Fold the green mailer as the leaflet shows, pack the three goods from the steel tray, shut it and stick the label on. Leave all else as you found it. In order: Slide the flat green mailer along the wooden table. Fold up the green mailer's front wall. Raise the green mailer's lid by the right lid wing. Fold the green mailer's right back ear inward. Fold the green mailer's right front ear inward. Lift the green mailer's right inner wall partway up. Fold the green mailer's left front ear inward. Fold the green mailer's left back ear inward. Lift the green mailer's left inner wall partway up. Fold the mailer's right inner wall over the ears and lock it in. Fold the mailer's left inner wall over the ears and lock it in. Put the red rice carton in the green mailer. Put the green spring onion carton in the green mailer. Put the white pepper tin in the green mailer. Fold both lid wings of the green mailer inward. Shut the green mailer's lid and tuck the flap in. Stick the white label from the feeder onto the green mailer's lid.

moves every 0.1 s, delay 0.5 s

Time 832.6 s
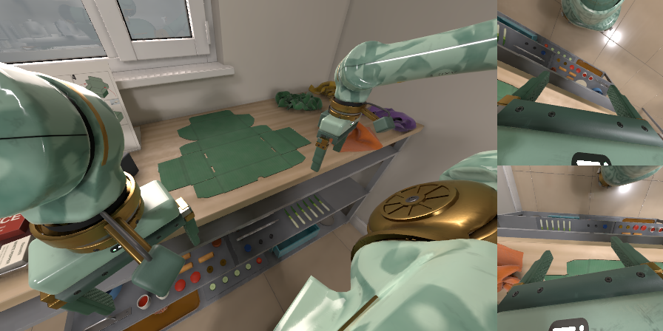C541 R552575340499600499428499431110e606499296 L466568270500600499428500430110e409500228 E456541

hold
R500498499 L500498499
R500493499e496486498 L501493499e505487496
R501487499e495476497 L501487499e509477493
R501481499e496472498 L501482498e509473491
R500478499501500501500e497472498 L501477499501500500500e509472491
R500474500e498471497 L500473500e509471490
R501474499e499473498 L500474499e509473491
R500478499e500476501 L500478499e508476494
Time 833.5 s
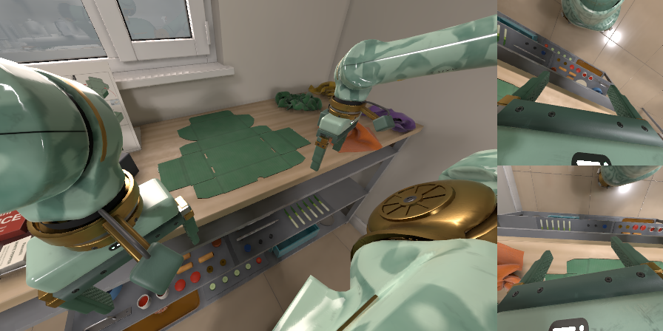C541 R552575340500600499428499431110e605499296 L466568271500600499428500430110e410500228 E456541

R499478500e500477502 L500478500e507477495
R500478500e500477501 L500478500500500501500e507477495
R500480499e500479501 L500480499e506479496
R500480499e500479501 L500480499500500500500e506479495
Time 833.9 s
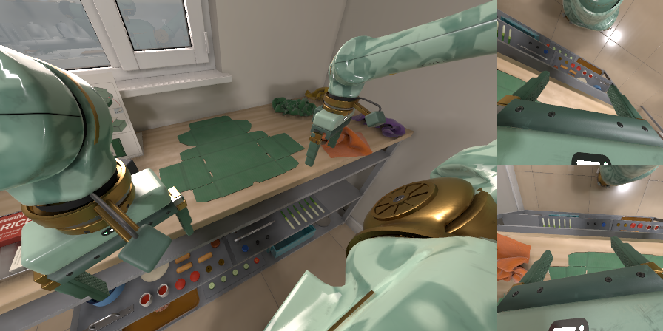C541 R549573344499600500427499431110e600495298 L463566274500600500428500430110e410496227 E456541

R500481500e500480502 L500481500e505479495
R500480500e500479502 L500480500e505479496
R500478500e500478501 L500478500e505478496
R500477500e500478501 L500478500e505478496
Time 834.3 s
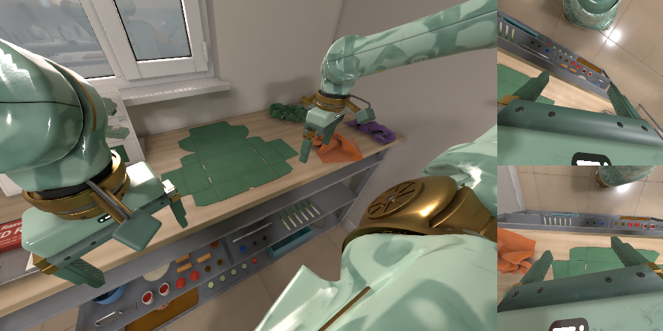C541 R545574347499600500427499431110e597493303 L459567278499600500428499430110e411494228 E456541

R500479499e500479502 L500480499e505479496
R499479499e500479501 L500479500e505478496
R499479500500499500500e499479501 L500478500e505479496
R500481500e499480502 L500480500e504481497
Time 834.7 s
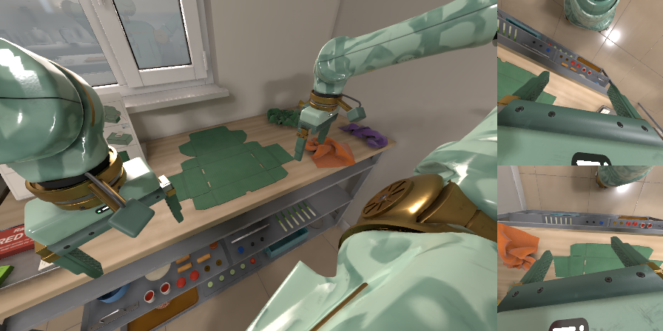C541 R543574350499600500427499431110e594493306 L456567280499600500428500430110e410494228 E456541

R500482500500500500500e499481502 L500483500e503482498
R500485500e499482503 L500486500e503483499
R500491500e499487504 L499491500e502487500
R500496500500500500500 L499496500499500499500e501494500
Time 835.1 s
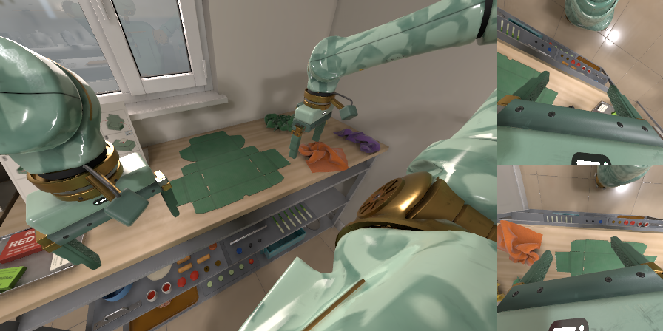C541 R540574352499600500427499431110e592494308 L454567283499600500428500430110e410495229 E456541

L500499500e500500500
L500499500500500500500
hold
hold
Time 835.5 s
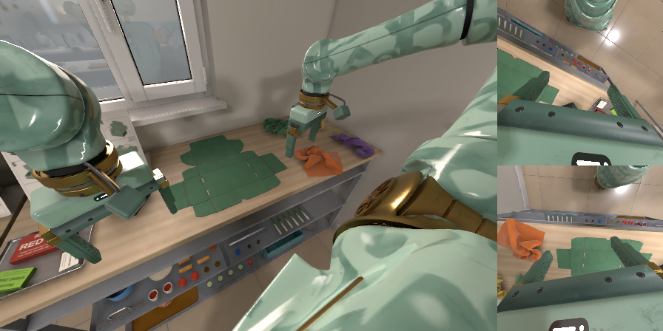C541 R538576355499600500428499431110e590494312 L452569285499600500428500430110e409496230 E456541

hold
B502494496
B504484488
B507474479
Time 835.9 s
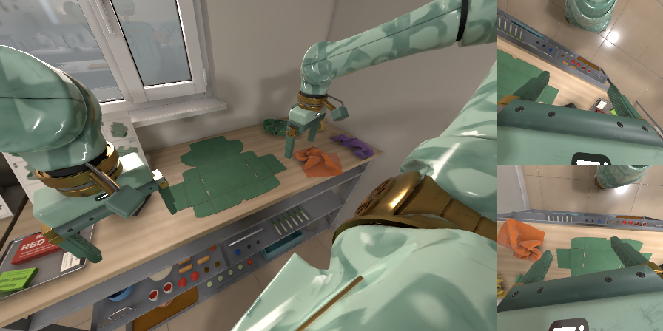C541 R538577355499600500428499431110e590494312 L452570285500600499428500430110e409496230 E456541

B509465472
B511457467
B512451463
B513447460
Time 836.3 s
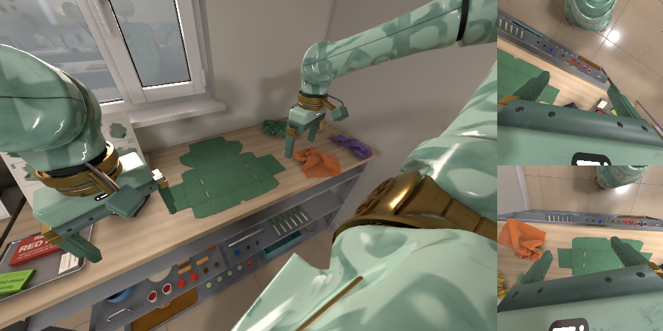C541 R538576355500600500428500431110e591494313 L452570286500600500428500430110e410496232 E456541

B513447460
B512449461
B511455465
B510461470
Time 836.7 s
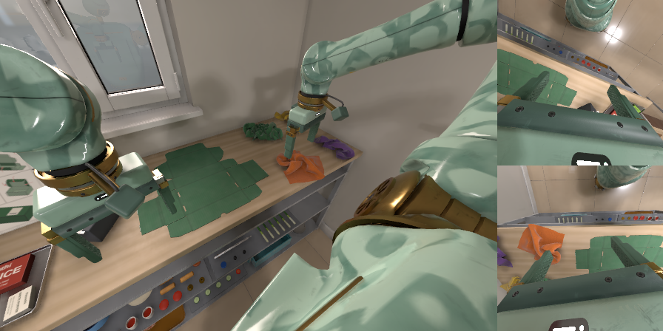C541 R538576355499600500428499431110e587494311 L452570285500600500428500430110e408495227 E456541

B508470478
B505481486
hold
hold
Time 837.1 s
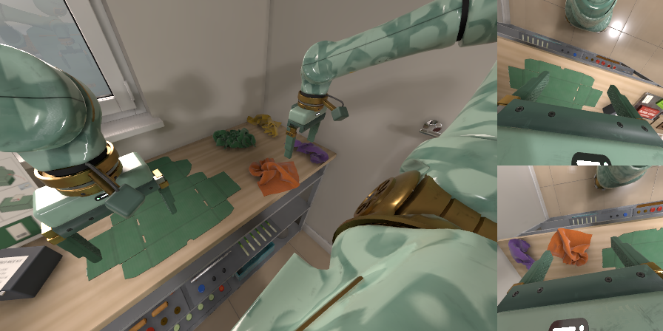C541 R538577355499600500428499431110e589494311 L452570285500600499428499430110e409495230 E456541

hold
hold
hold
hold
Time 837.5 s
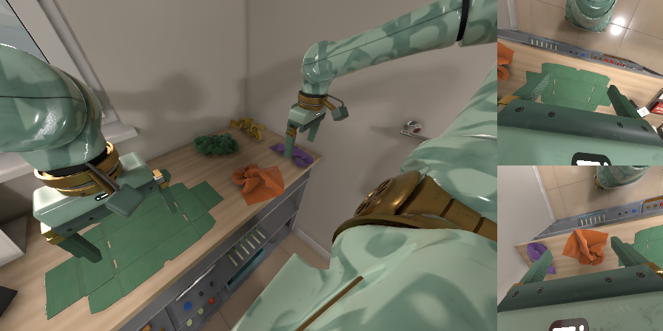C541 R538577355499600499428499431110e589494311 L451570285500600499428499430110e409495230 E456541

hold
hold
hold
hold
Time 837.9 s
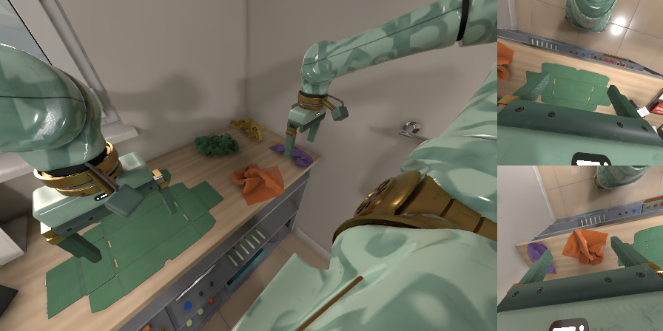C541 R538576355499600500428499431110e589494312 L452570285500600499428500430110e409495230 E456541

E502500
E516503
E543507
E577513
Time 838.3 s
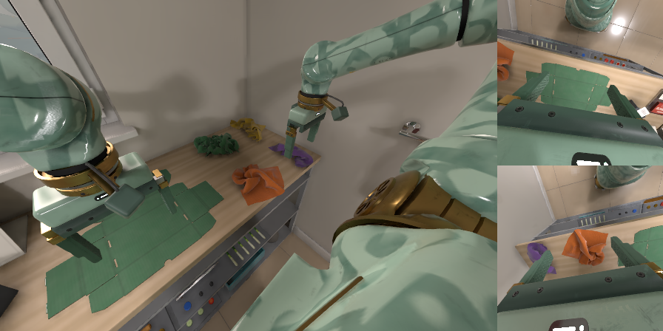C541 R538576355499600500428499431110e590494312 L452570285500600499428500430110e409495231 E456541

E608518
E630522
E640523
E637523
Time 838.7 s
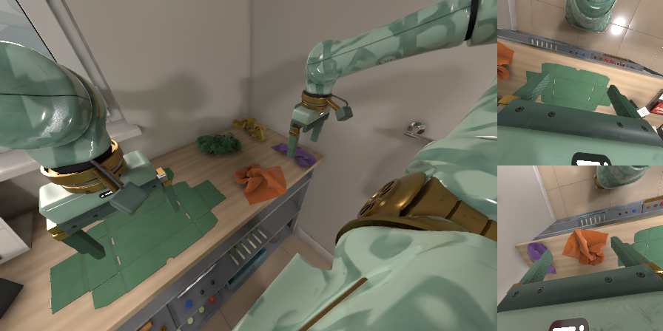C542 R543576354499600500425499434110e592493309 L454569287500600499426500433110e409495234 E458542

E621520
E593515
E557509
hold
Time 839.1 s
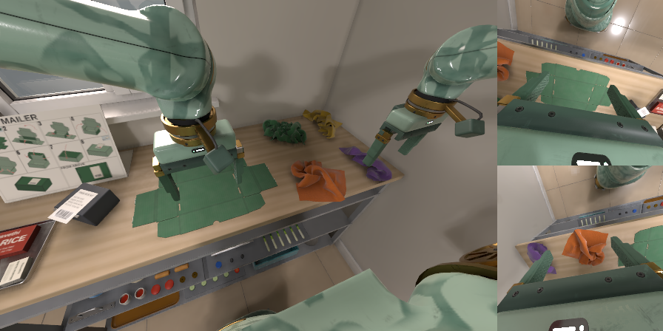C546 R594575322499600500403499474110e619492260 L485568302500600499404500473110e421494274 E485546

hold
hold
hold
hold
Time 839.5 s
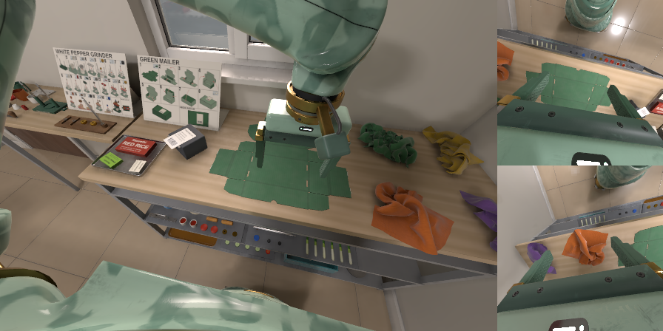C551 R627573266499600501403499524110e619490200 L522566301499600500403500523110e453492307 E514551

hold
L501507508503505499497
L502517518506510498490
L503528529510517496500
L504537539514523495492
L505543542518526495500
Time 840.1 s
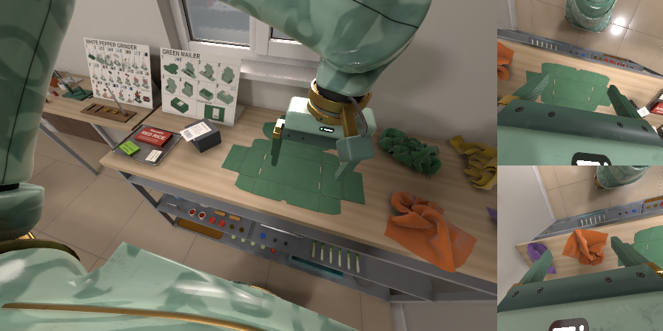C551 R629573258499600501404499530110e617490193 L526566300499600500404500529110e458492310 E517552

L506546541521528494491
L506545537522528494500
L506544532523527495491
L504542525526526496500
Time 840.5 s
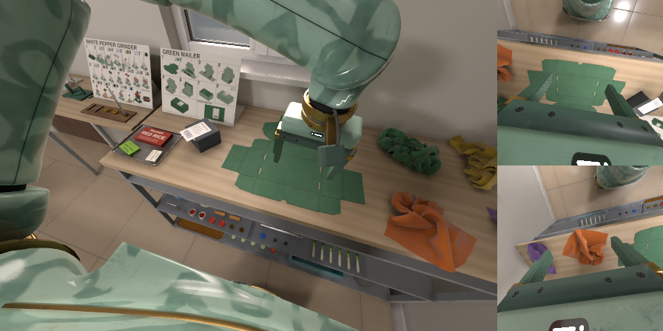C551 R629573258499600501404499530110e617490193 L527575309504599510412499547092e457501316 E517552

L501539517528525497491
L498534509529523498500
L495529502530521499491
L491525493531519500500e493549501
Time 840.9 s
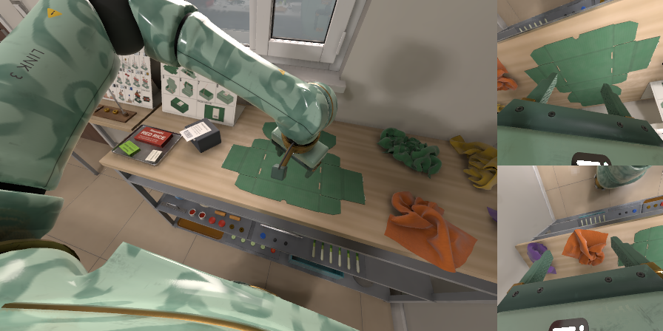C551 R629573258499600501404499530110e617490193 L529593325518593532433488574083e455513322 E517552

L487520486532517500491e484561497
L482512479533514501500e477567492
L478506471535512503491e474568485
L474498463536509505500e474564478
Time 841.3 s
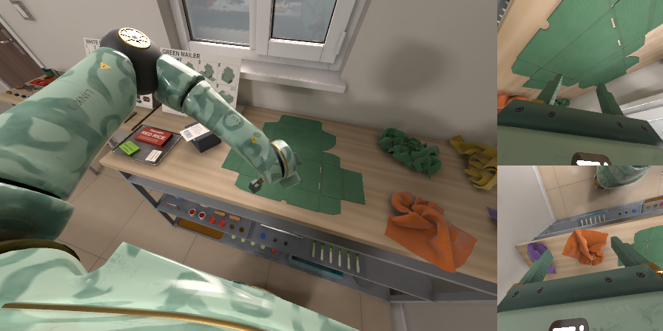C551 R629573258499600501404499530110e617490193 L530610333537575555463458583065e453530325 E517552

L472494458535507505492e479555475
L472502456533505505500e482552471
L475514459529503505500e482550466
L483533473519502503500e485543465
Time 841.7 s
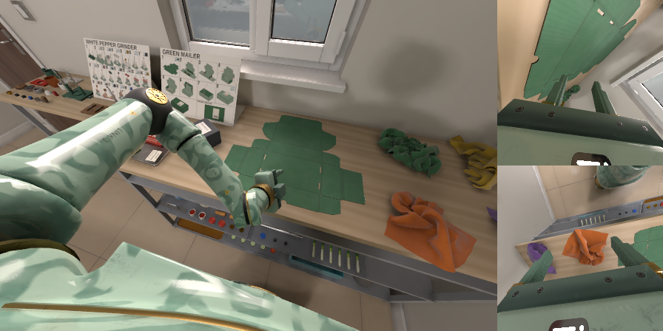C551 R629573258499600501404499530110e617490193 L525619328553546572484423561047e447554324 E517552

L493547489508501501500e491534468
L498543497
L499530499
L500516500
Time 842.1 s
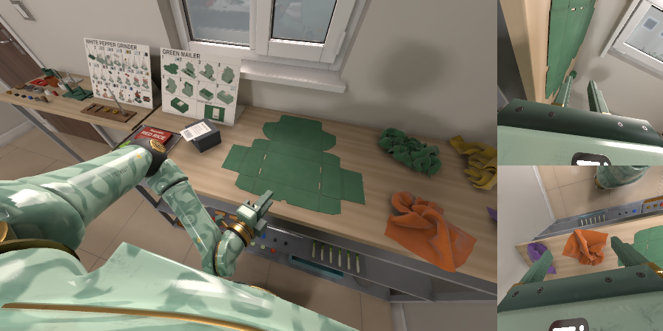C551 R629573258499600501404499530110e617490193 L512620308560509580498401512030e436584310 E517552

hold
L500500500500500500500
hold
hold
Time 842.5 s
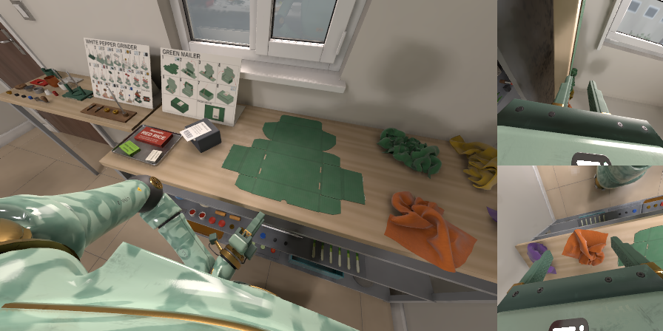C551 R629573258499600501404499530110e617490193 L510635304561500579500400500030e434594301 E517552

R500500500
R502502500501499500500
R505505501502499501500e507511495
R507509502503499502500e510518493
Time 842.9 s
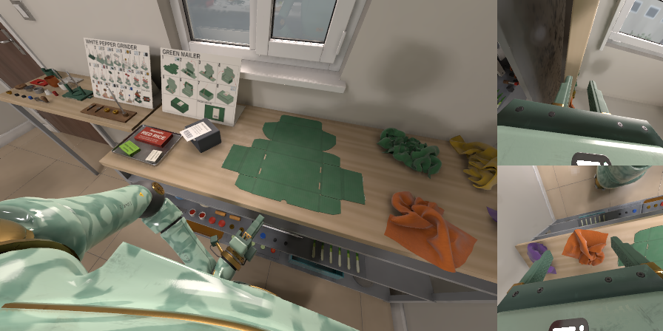C551 R629573258499600501404499530110e617490193 L509639304561500579500400500030e434595299 E517552

R509513502504498502500e512523492
R509516504504496502500e514528492 L499500500
R509519507505495502500e516534494
R507525511506495502500e517540496
R506529515506494502500e518546501
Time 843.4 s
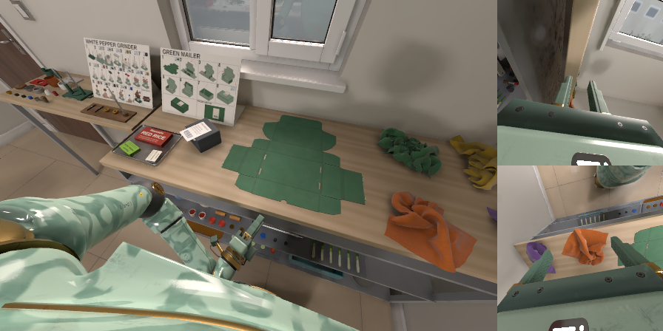C551 R630574259499600502404498529110e618492192 L510639304561500579500400500030e435595299 E517552

R502532520505492502500e517549505
R497535526506490502500e515552512
R492537533506488501500e513554519 L500500500
R486536540506486500500e510555527
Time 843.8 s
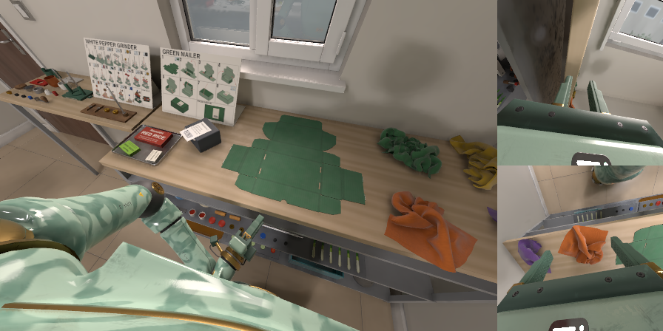C551 R634581261495600508403493523110e624504189 L509639304561500579500400500030e434595299 E517552

R478535547506484499500e506552536
R471531553506482497500e501549543
R465525559507480495500e497542550
R458520561507479494500e492536554
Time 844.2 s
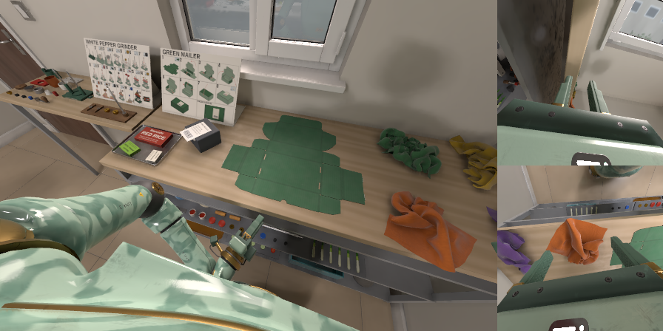C551 R634595270489598516401488510110e632526191 L509640304561500579500400500030e434595299 E517552

R453512564507478492500e486531560
R449504565507477489500e481523563
R447496562508478488500e477514562
R445490559509478486500e474506559
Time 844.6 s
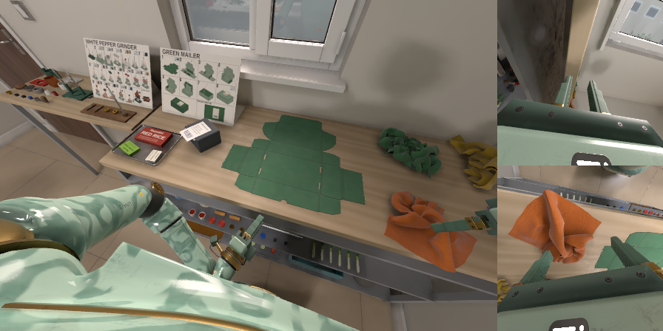C551 R625610291486597521402489484110e634549206 L509639304561500579500400500030e434595299 E517552

R444486555509479485500e471501556
R446485549508480485500e469497552
R449486541507481485500e468494545
R454488534506483486500e468493538
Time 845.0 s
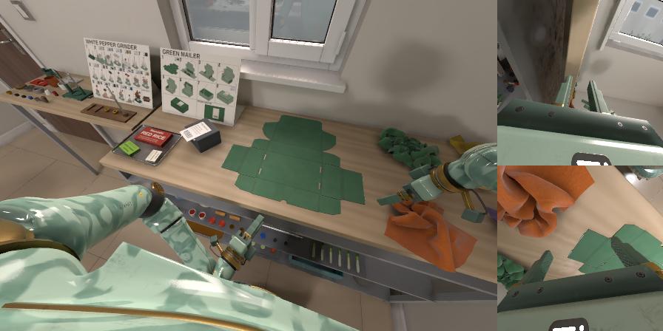C551 R605615318490596526412504452110e628562232 L509639304561500579500400500030e434595299 E517552

R459492527505486487500e470494532
R464495521504488488500e472495526
R470497517503489490500e476496520
R476497513503491492500e480496515
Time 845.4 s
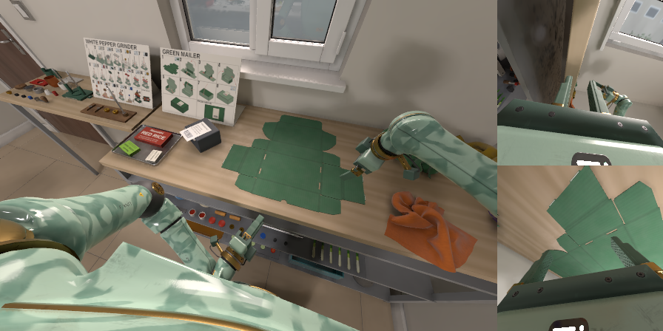C551 R582610342500593536435527429110e616563257 L509639303561500579500400500030e434595299 E517552

R483498508502494493500e485497511
R489498505501496495500
R494499502
hold
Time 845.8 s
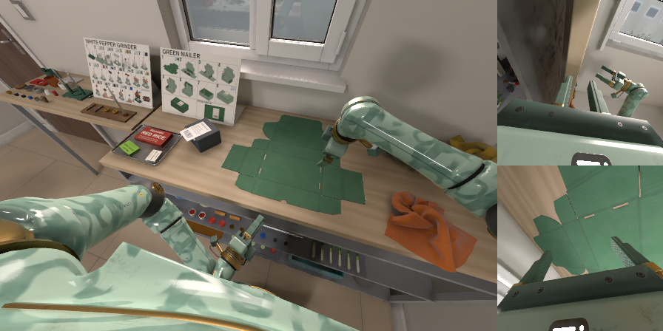C551 R562606355511589544463545419110e600560274 L509639304561500579500400500030e434595299 E517552

hold
hold
hold
R500505500501500500487
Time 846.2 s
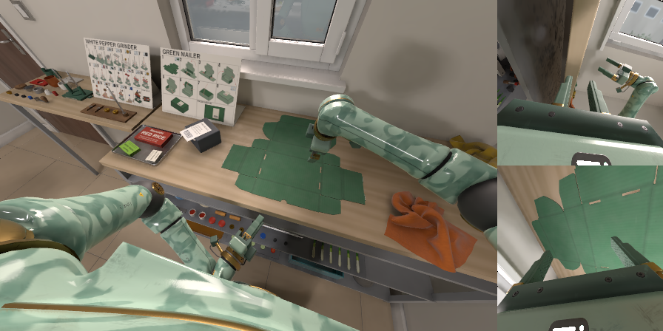C551 R556605359515587547474549417110e595559277 L509639303561500579500400500030e434595299 E517552

R500512500501500500460
R501520499
R500525499500500500460
R499528499
R500529499500500500472
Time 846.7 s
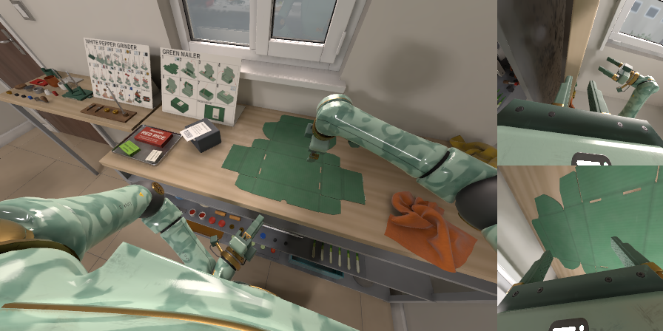C551 R555605359515587547474550417110e595559277 L509639304561500579500400500030e434595299 E517552

R500529499
R500527499501500500487
R500521499
R500514500
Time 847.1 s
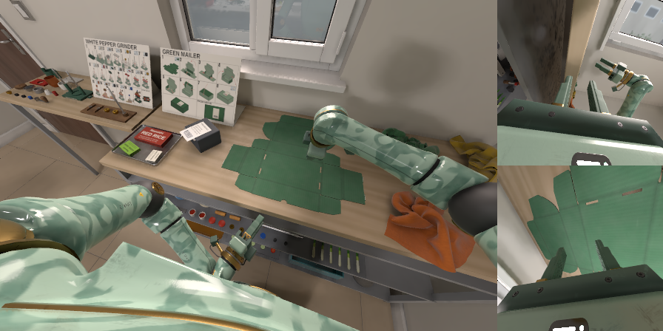C551 R555613359515587548474550418041e594563276 L509639304561500579500400500030e434595299 E517552

R500508499
R500502499
hold
hold
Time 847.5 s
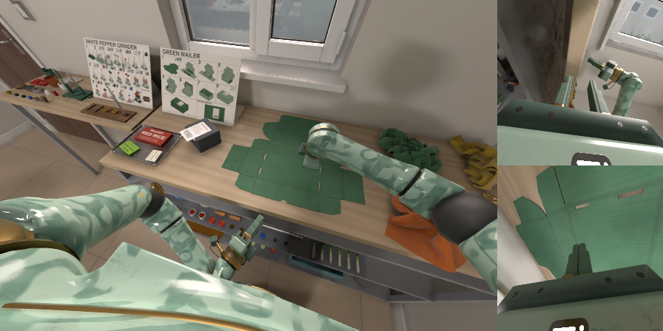C551 R555626359515586548474550418000e591569275 L509639304561500579500400500030e434595299 E517552

hold
hold
R500505500
R500514500
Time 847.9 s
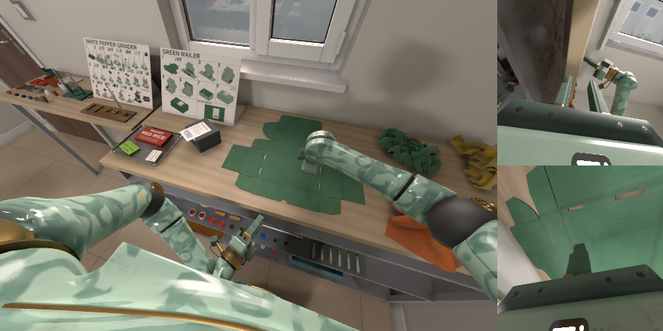C551 R555630359515586548474551418000e590571274 L509639304561500579500400500030e434595299 E517552

R500519499
R500517499
R500513499500500500500
R500510499
R500508499
R500506499
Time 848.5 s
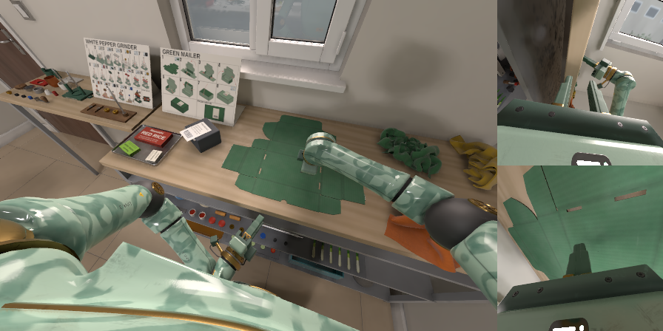C551 R555633359515586548474551418000e589572274 L509639304561500579500400500030e434595299 E517552

hold
hold
R499505496
R497505491
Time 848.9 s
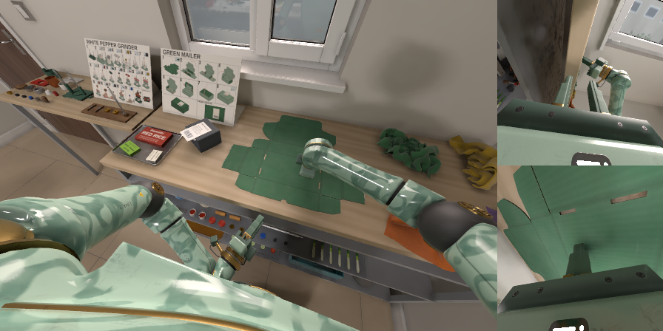C551 R555637360515586549474552418000e588574275 L509639304561500579500400500030e435596300 E517552

R494505483
R491505474
R490506467
R489506464498500500500
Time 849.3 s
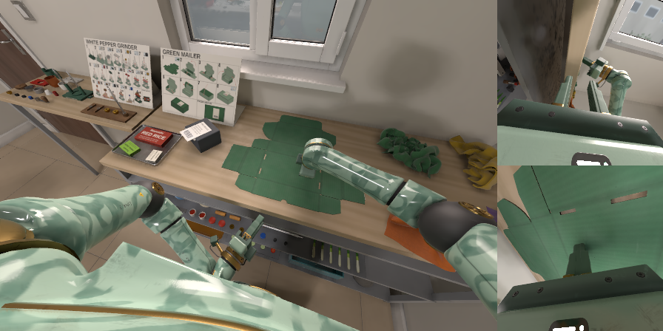C551 R555637359515586549474551418000e588574274 L509639304561500579500400500030e435595299 E517552

R488506463
R488506462
R488506463
R489506465
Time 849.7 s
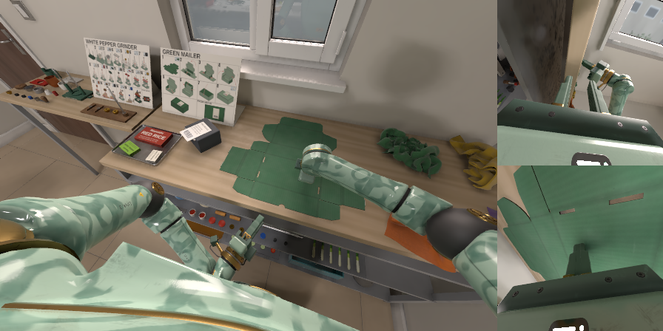C551 R553636352515585550474552419000e591575272 L509639304561500579500400500030e434595299 E517552

R491506471
R493505477
R495505483
hold
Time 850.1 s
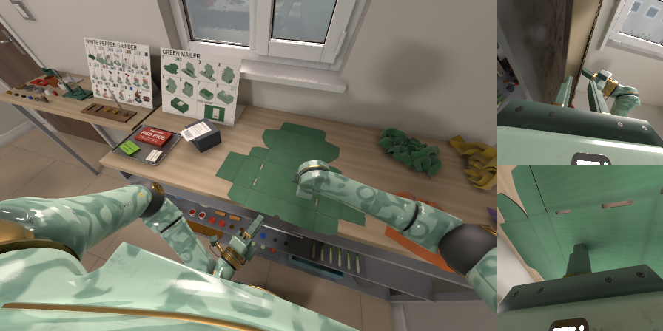C551 R548636337516585550474552419000e596579266 L509639304561500579500400500030e434595299 E517552

hold
hold
L499500506500503500500
L498500513500505500500e491491509
